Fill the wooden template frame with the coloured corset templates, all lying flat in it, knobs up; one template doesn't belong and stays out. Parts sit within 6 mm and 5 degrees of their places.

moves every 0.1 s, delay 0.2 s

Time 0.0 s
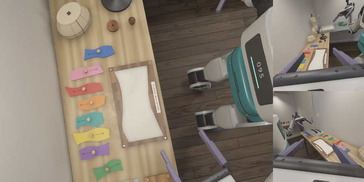C581 R548680349460529413413519546128e591733400 L534688239456538581589511543128e606725180

hold
B505500500
B518500500
B534500500
B546500500
B551500500
B548500500
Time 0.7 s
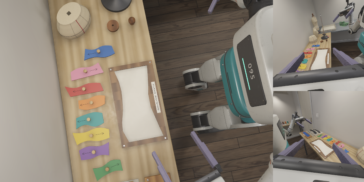C581 R536680347460529413413519546128e579733398 L521688237456538581589511544128e594725178

B538500500
B523500499
hold
hold
hold
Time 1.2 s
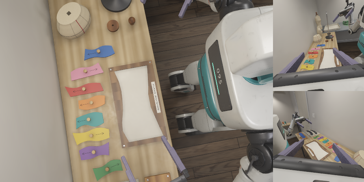C581 R518680345460529413413519546128e561733395 L504688234456538582590511543128e576725176

hold
hold
hold
R493503500502501500460e507498505 L496503504499500499460
R483507499504503500460e515494512 L490508508499500499460
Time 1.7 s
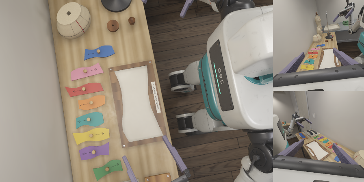C581 R519680345460529413413519546128e562733395 L505688234456538581589511543128e577725176

R468513499507506499460e520487520 L482516516498500498460
R455519499509508498500e511482522 L474522523496499496500
R448522500511509498460 L469525526495499496460
R446523499511509498460 L468526526495499496460
R446522499511510497475 L469526526496498496475
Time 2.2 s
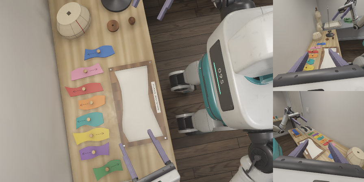C581 R501688344452542423419514557071e567726405 L494697244458545579590509543071e570724178

R446522499511510497500 L469526527496498496500
R447521498511509496500 L468526527495499496500e474502520
R448521498511509496500e471463515 L468526527495499496500
R450520499510509496500e467468507 L470525526496498497500
R453519499509509496500e463480496 L471524524496498497500
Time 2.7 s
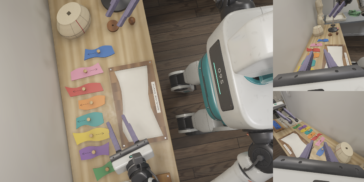C581 R475699343446559440429507570046e559711415 L478710257460553575590506543046e559724185

R457518499508508496500e460494485 L471524524496498496500
R460516498507507495500e460502478 L470525526496499496500
R468512498505505496500 L468527527495499496500
R480507498503503498500 L468528526495498497500
R490503499502502499500 L469531526495498497500
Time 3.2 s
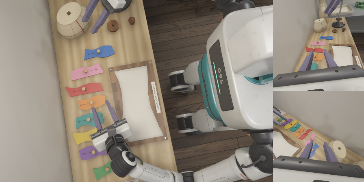C581 R450710342446573458440501580046e536703409 L460725272464563569589502545046e543722200

L469534527495498496500
L470533525496498497500
L474529522496498498500
L481521516497499498500
L488513510498499499500
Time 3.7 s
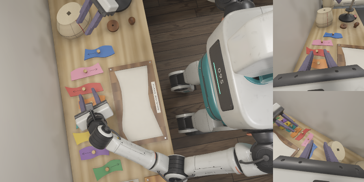C581 R447711342446574461441500581046e533703407 L446741285466570563588500547046e534718212

L494506505
L498502502500499500500
R500500500 L499500500
hold
hold
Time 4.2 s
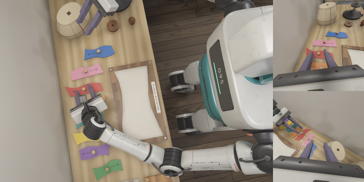C581 R447711342446574461441500581046e533703407 L441746289467572561588500548046e530715219

L499505502
L497511505
L496516506
L497517505500500500488
L498515504
L499511503
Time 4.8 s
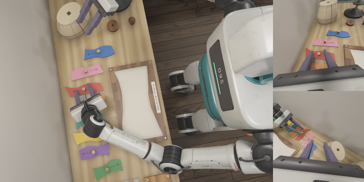C581 R447711342446574461441500581046e533703407 L440751291467572561588500548046e530716221

L499506502
hold
hold
L500500500500500500466
hold
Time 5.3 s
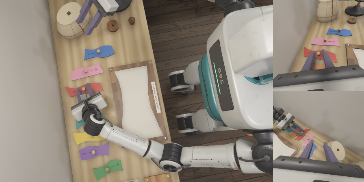C581 R447711342446574461441500581046e533703407 L439755292467572561588500548034e531716223

hold
hold
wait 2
L500493500e499500503
L501486499
L505475496
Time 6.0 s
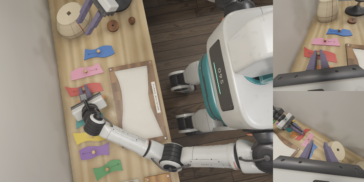C581 R447711342446574461441500581046e533703407 L439754292467572561588500548014e531716223

L512469491500500499500
L524474482
L534484475
L540493471501501499500
L542498470501501498500
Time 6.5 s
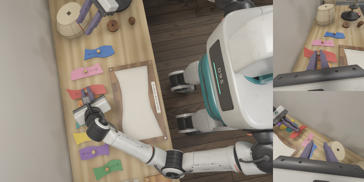C581 R447711342446574460441500581046e533703407 L449742284467573560588500548014e535719213

L542500469e530516470
L542500469500501498500e531514472
L542500469
L542501469500500498500
L542501469
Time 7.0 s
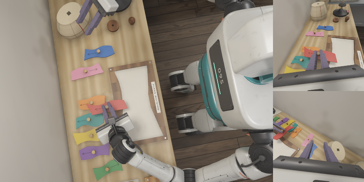C581 R447711342446574460441500581046e533703407 L472741268468573561588498548014e551727195

L542501469
L542503469501501498500e542501474
L541506470
L537511473
L531516476500500499500
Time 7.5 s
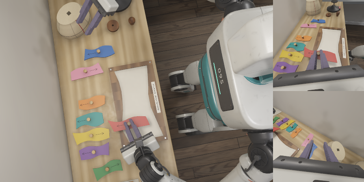C581 R447711342446574460441500581046e533703407 L492742252470573561588496548014e569728183

L522516483
L514513490
L506509495
L502506498500500499500
hold
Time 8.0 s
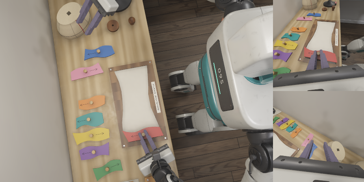C581 R447711342446574460441500581046e533703407 L505749243471573561588495548014e590726175

hold
hold
L500503501501500501500
L500507501
L500507501501500501500
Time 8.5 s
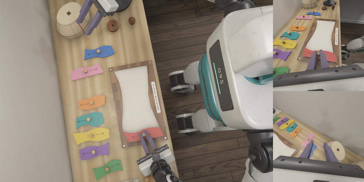C581 R447711342446574461441500581046e533703407 L505750243471573562588495548014e591726175

L499504500
hold
L499501500
L499501500500500501500
L499502500499500503500
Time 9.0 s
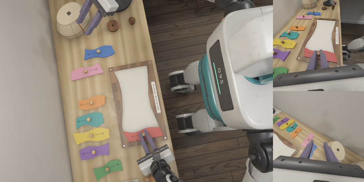C581 R447711342446574461441500581046e533703407 L505752243470572562588495548014e592727175

L500503500499500503500
L500503499499500503500
L500502499
L501501499500500501500
hold
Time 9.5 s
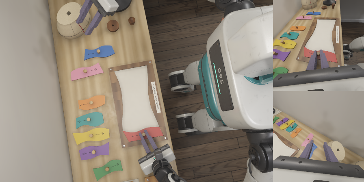C581 R447711342446574461441500581046e533703407 L505754243467572562588499547014e594727175

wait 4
L501501500
hold
hold
hold
L501501500500500500518
hold
hold
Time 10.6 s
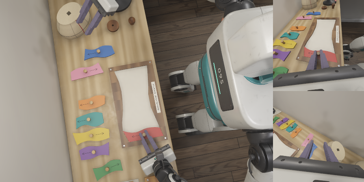C581 R447711342446574461441500581046e533703407 L506754243467571562588500547014e595727175

hold
hold
hold
hold
hold
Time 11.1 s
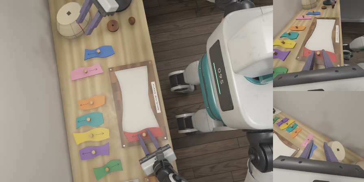C581 R447711342446574461441500581046e533703407 L506754243467571562588500547032e595727175

hold
hold
L499499500
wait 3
L500494500
L499487500
L496478500500497500500e491498499
L491472499500494500514e486499500
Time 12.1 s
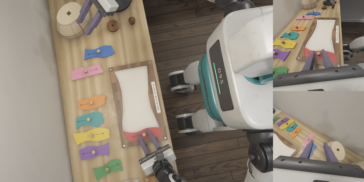C581 R447711342446574461441500581046e533703407 L505752243467571562588500547032e594726175

L483477499500489500500
L476486499500484500500
L473493499500482500500
L473497498500481500500
L474500498500481500500
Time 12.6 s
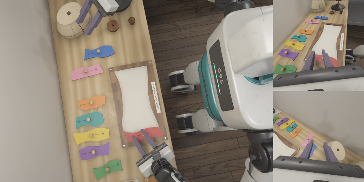C581 R447711342446574461441500581046e533703407 L497741242456572554577500564042e586728177

L474500499500481500500
L475500499500481500500
L476500498499480500500
L477500498499480500500
L478500498500481500500
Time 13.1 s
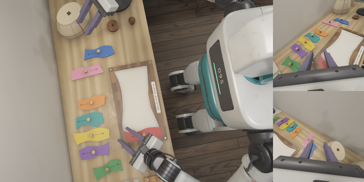C581 R447711342446574461441500581046e533703407 L483741242440572535550499587046e576733186

L479501498500481500500e481509527
L480500499500481500500e480507527
L481500499500481500500e476497514
L482500499499481500500e468479490
L483500499499481500500e461464477
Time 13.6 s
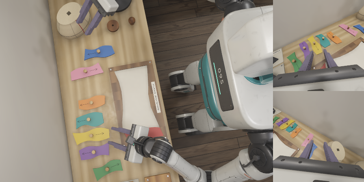C581 R447711342446574461441500581046e533703407 L472741241432572514519499598046e567737197

L484500498500480500500e460460481
L486500498501480499500e462464493
L486500499501481499500e466470504
L487500500501481500500e469477513
L488500501500481500500e472481518
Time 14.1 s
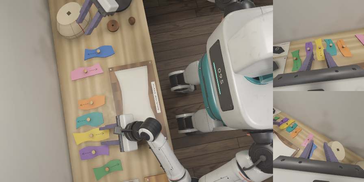C581 R447711342446574461441500581046e533703407 L462741240433573485478500598046e544717192

L489500502500481499500e474482521
L490500502501481499500e476481522
L491501501501481500500e478480522
L492501501500481500500e479479523
L493501502500481500500e481479525
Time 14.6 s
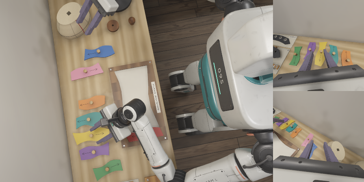C581 R447711342446574461441500581046e533703407 L456741240443573462445500583046e530707204

L494503503500481500500e483480527
L494506503501482500500e485481528
L495508503501482500500e488483529
L496508503501483500500e491485528
L497507503500486500500e493488527
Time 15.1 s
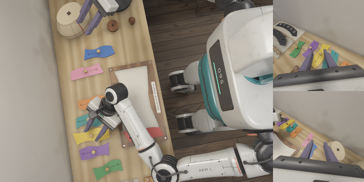C581 R447711342446574461441500581046e533703407 L452744241460573445419500558046e521696219

L498504502500490500500e496491519
L499502501501494500500e497493511
hold
L500501500500500500500
hold
